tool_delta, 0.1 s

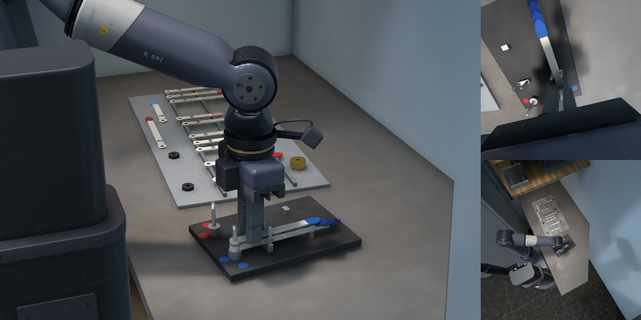R 8 570 959, 0 100 0, 43 0 -90, 11. Base. Camera 1402, 0 43 90, 100 1 0

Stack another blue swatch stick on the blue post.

R500500504500500500489 B500500500
